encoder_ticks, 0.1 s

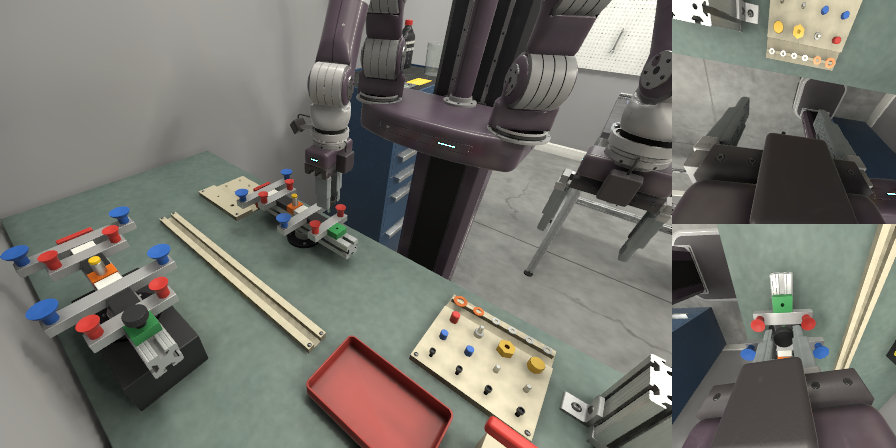R joints -21 24 30 90 -1 36 -76, 434 -45 152, 0 -1 -100, 99 15 0, 26. L joints 35 5 27 112 -1 36 -34, 320 371 219, 0 1 -100, 0 -100 -1, 94. Torso joints 741. Base. Camera 837 317 501, -61 -51 -61, -66 75 3
1804,2323,2384,3077,2035,2460,1178,26,2444,2101,2354,3321,2042,2459,1657,94,741,0,0,2048

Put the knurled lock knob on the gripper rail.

1772,2344,2383,3060,2044,2456,1145,0,2444,2101,2354,3321,2043,2460,1656,94,741,0,0,2048
